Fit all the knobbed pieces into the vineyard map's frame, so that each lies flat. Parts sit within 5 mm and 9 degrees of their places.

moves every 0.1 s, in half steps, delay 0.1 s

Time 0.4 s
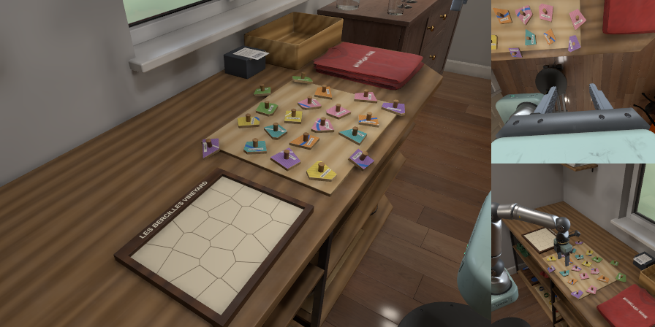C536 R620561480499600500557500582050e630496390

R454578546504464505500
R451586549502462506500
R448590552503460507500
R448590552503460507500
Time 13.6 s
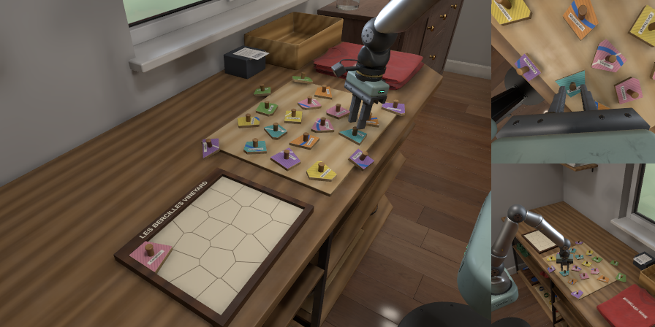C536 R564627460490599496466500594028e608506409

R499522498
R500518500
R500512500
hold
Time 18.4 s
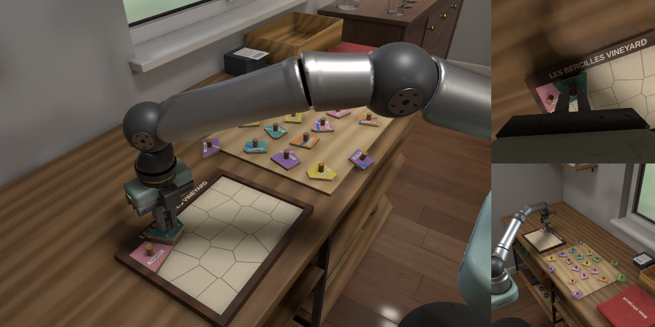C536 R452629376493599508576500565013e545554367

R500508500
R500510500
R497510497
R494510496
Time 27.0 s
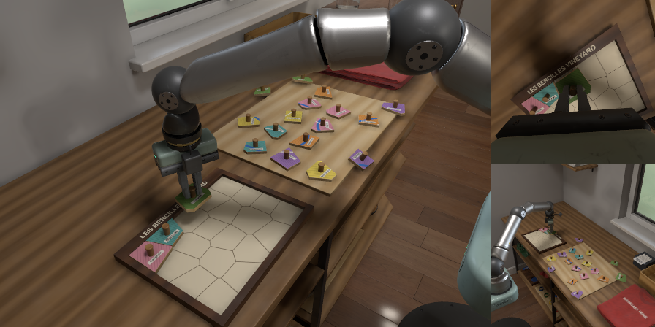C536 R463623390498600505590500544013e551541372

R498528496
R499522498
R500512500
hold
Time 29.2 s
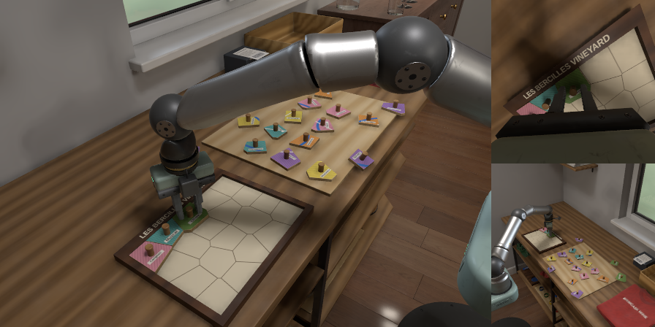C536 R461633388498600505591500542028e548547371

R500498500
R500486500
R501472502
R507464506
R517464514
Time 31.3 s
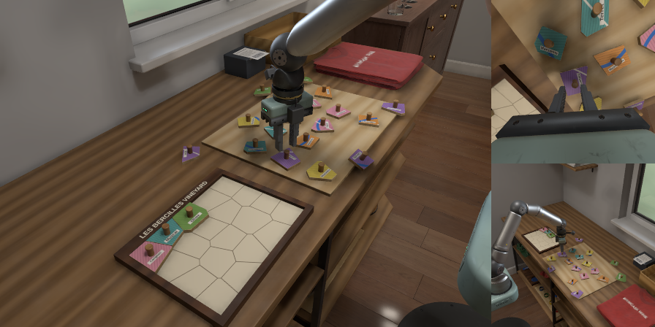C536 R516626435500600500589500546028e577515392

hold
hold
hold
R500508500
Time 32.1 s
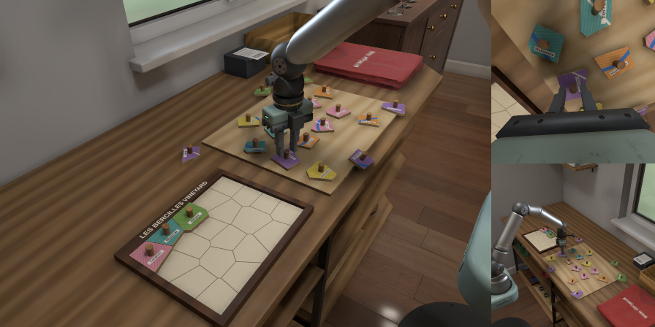C536 R516631436500600500589500546028e575517394

R499510498
R499506498
R500502500
hold
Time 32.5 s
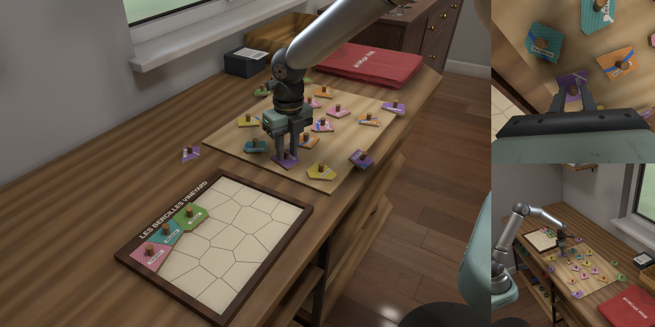C536 R516633435500600500589500546028e574518394

R500498500500502500471
R500500500
R500500500500500500500
hold
hold
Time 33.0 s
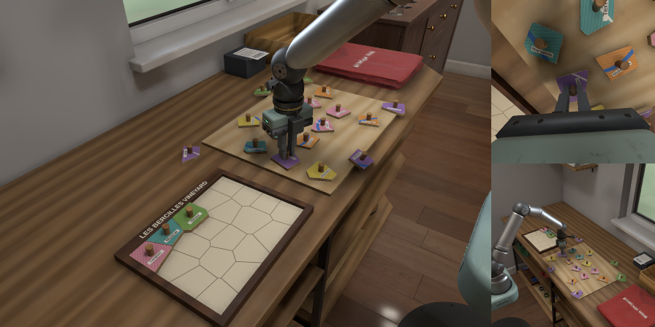C536 R516633436500600500589500545013e574518394

hold
R500486500
R497470499500504500500
R494456496500518500500
R487454490500532500500
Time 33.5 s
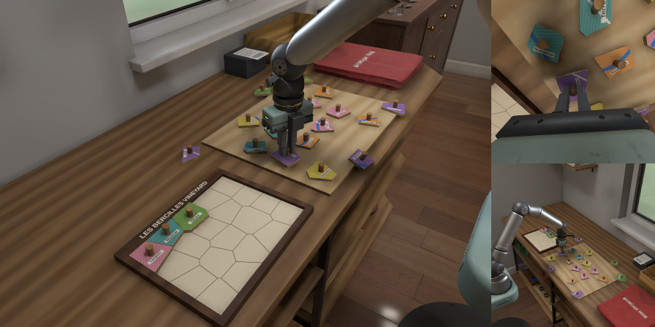C536 R516630435500600500590500544013e575517393

R467464473500542500500
R444480456500550500500
R425494443500554500500e457528455
R416498436500556500500
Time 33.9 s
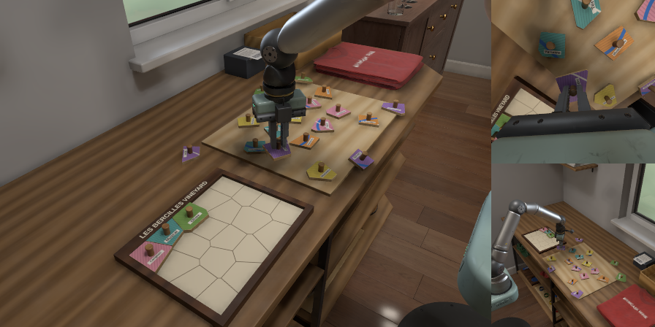C536 R509622430500600500599500515013e574516387

R410500432500556500500
R411500434500556500500
R412502431501556502500
R414502432501554502500
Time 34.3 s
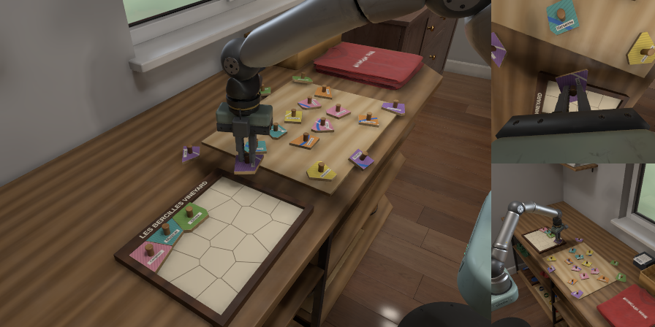C536 R490622415501600500596499472013e562526378

R428506444501552502500
R445514458498550501500
R466522477498536501500
R485530491501522502500
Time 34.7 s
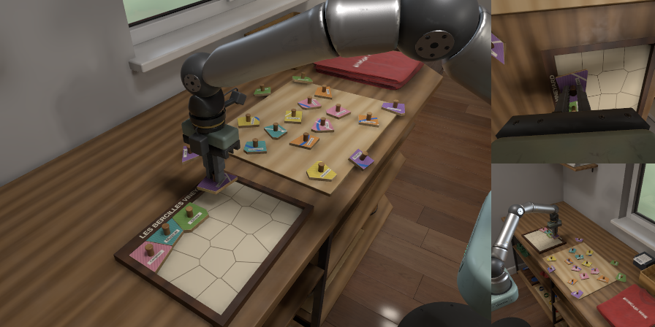C536 R474623403501600500578500437013e554537371

R497528497501510502500
R499520498
R501512502
hold
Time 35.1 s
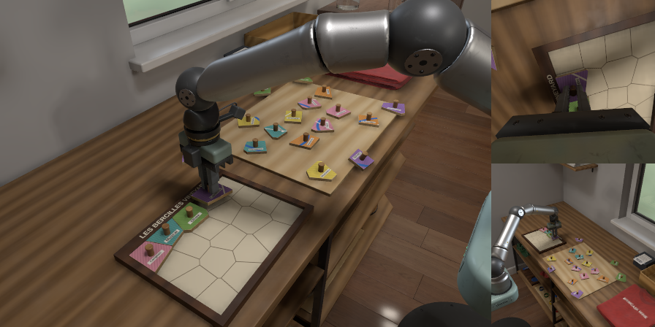C536 R472629401500600500571500430013e551540370

R500500500
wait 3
R500502500
R497504499
R497508499498500501500
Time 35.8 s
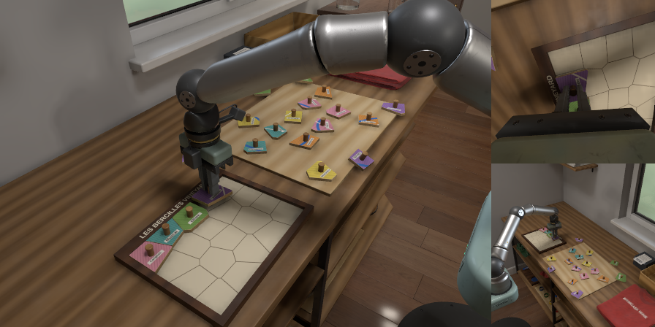C536 R472629402500600500571500430013e551541370

R500512500
R497512499
R493510499
R496508500
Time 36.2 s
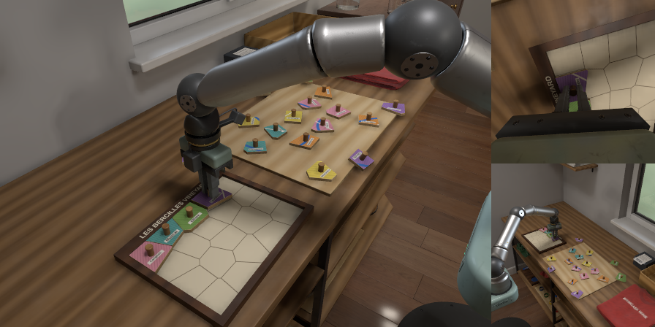C536 R471632401499600499571500430013e551542371

R498506501
hold
hold
R500500500500500500515
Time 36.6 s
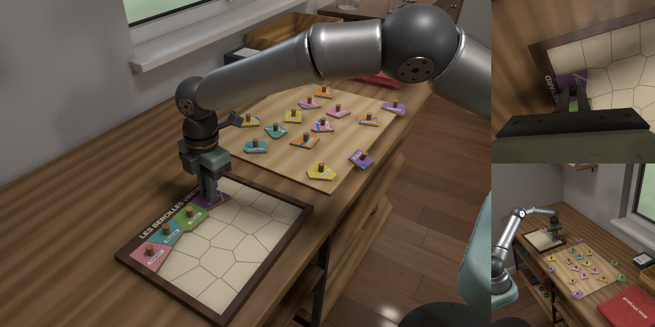C536 R471633401500600499571500430013e550543371

hold
hold
hold
R500494500
R500480500
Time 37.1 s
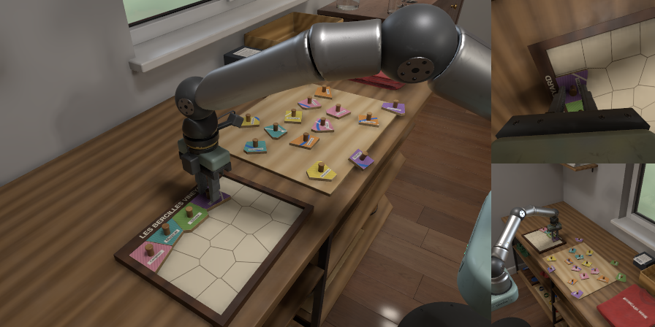C536 R471633401500600499571500430028e550543371

R503466503
R507460512
R520468531
R534484555500502500500
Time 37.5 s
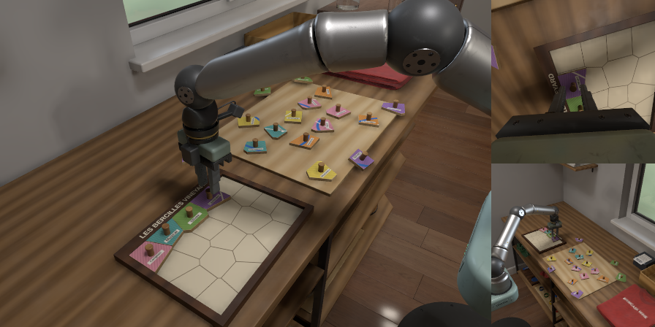C536 R471626402500600499571500430028e552540371

R547496575
R557500589
R561500596
R563500597
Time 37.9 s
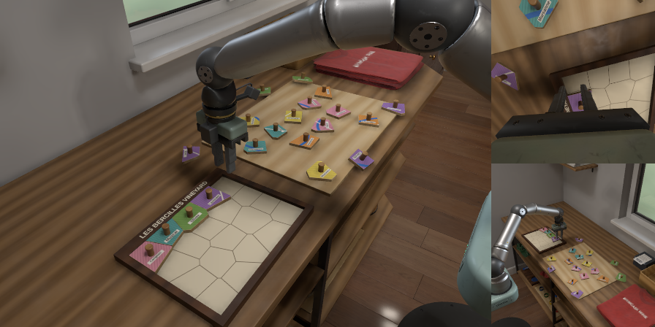C536 R483624420499600499570500429028e557533380

R563500597
R563500597
R561500598
R561500598502500499500e511498541
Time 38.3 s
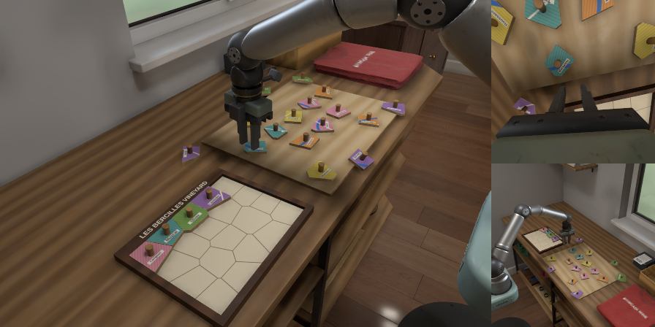C536 R495624439499600499570500429028e560530388

R563500597
R562502595
R563500597
R561500596
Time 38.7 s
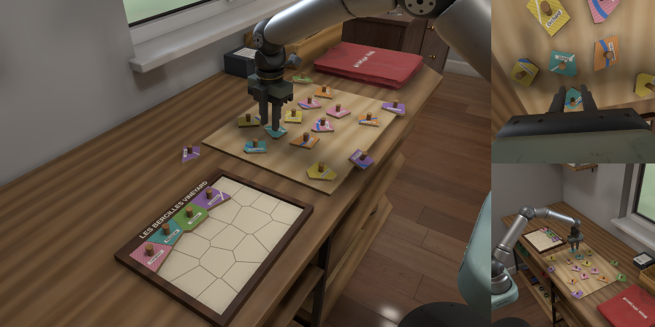C536 R511625464500600500570500429028e565530401

R559500592
R555500588500502500500
R546502572
R531508548
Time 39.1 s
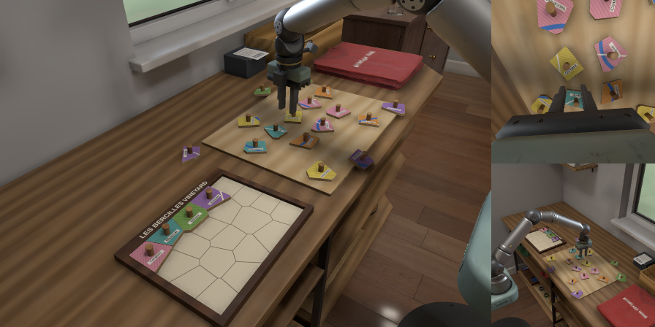C536 R522624481500600500570500429028e567532411

R515512524
R504510509502500499500
R501508502
hold
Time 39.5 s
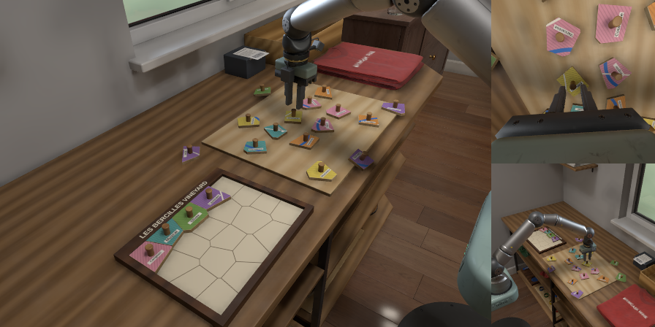C536 R526626488500600500570500428028e568534415

hold
hold
R500508500
R500518500
R500522500
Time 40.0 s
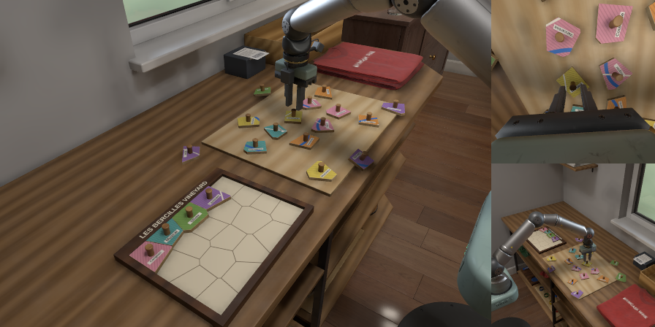C536 R526628488500600500570500428028e568534415

R500522500
R500518500
R500510500
R500504500
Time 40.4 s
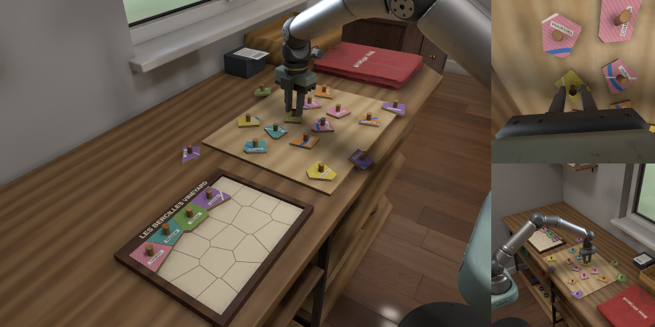C536 R526632488500600500570500428028e567536416

hold
R500500500500500500471
hold
hold
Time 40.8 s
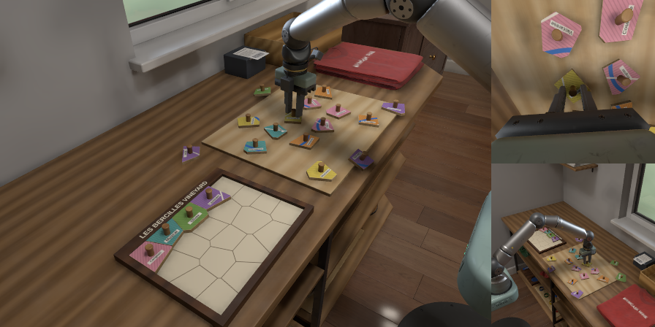C536 R526633488500600500570500428015e567537416

R500502500
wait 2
R502486499
R500470500500496500500
R496456495500488500500
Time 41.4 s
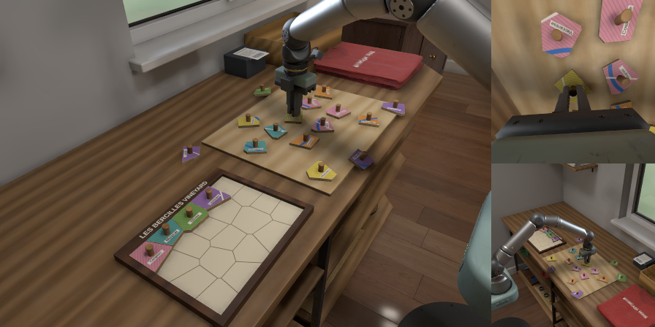C536 R527632488500600500570500428013e567536416

R490452482500480500500
R476462458500470500500
R459480435500464500500
R445494412499462498500
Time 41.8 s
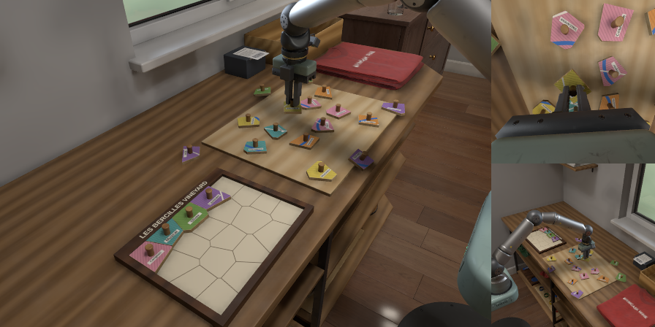C536 R524623484500600500580500440013e569531412

R438498400499462498500
R436498395500464500500
R435500393498464501500
R435500393498462501500
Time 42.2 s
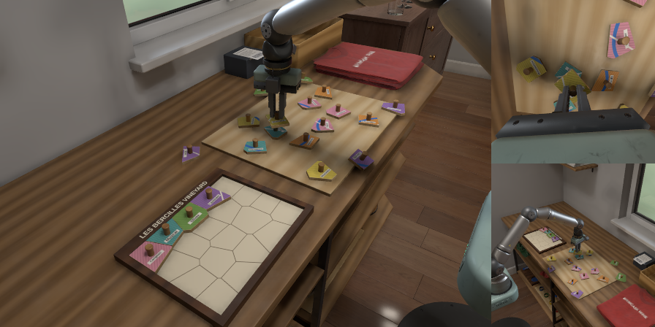C536 R511622463500600500594500465013e567527402

R436500395500462500500
R436500395500462500500
R436500395500462500500
R436500395500464500500
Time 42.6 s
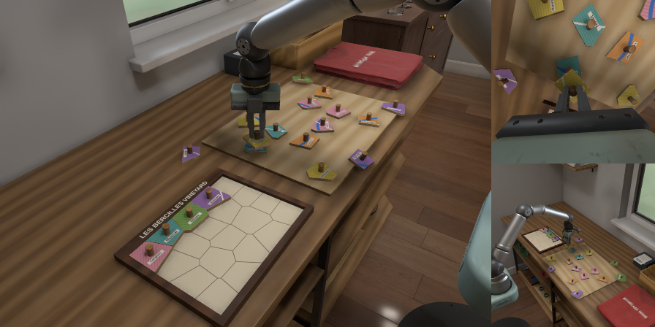C536 R496622439500600500600500494013e564526392

R437500399498464501500e477516457
R449506415498464501500e479518466
R459514435500466500500e482518479
R475522463501476502500
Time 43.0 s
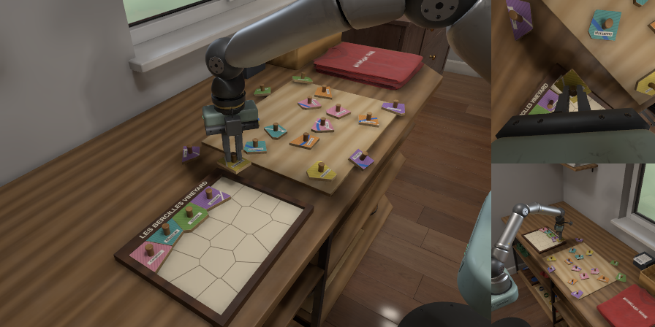C536 R483622417500600500598500522013e560530384

R490530482500486500500
R498528494
R499522498500498500500
R501512502
